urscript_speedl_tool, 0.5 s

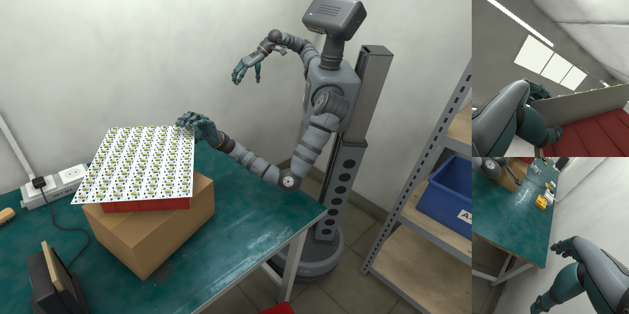R 60 480 1215, -16 99 4, -86 -13 -49, 96, tips 15 -12 123, 21 105 124, 4 106 125, -13 107 122, -28 104 102. L -155 437 694, -60 -14 -79, 2 98 -19, 43, tips 15 -18 124, 21 -76 125, 4 -76 125, -13 -75 122, -28 -77 109. Camera 714, 1 60 80, 100 -1 0

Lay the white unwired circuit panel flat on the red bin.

speedl(in_tool([0.000, 0.000, 0.000, 0.00, 0.00, 0.00]), a=5) # right
rq_move(0) # right
set_thumb([0.000, 0.000, 0.000]) # right
set_index([0.000, 0.000, 0.000]) # right
set_middle([0.000, 0.000, 0.000]) # right
set_ring([0.000, 0.000, 0.000]) # right
set_little([0.000, 0.000, 0.000]) # right
speedl(in_tool([0.003, -0.012, -0.072, 0.00, 0.00, 0.00]), a=5) # left
rq_move(138) # left
set_thumb([0.000, 0.000, 0.000]) # left
set_index([0.000, 0.000, 0.000]) # left
set_middle([0.000, 0.000, 0.000]) # left
set_ring([0.000, 0.000, 0.000]) # left
set_little([0.000, -0.002, 0.001]) # left
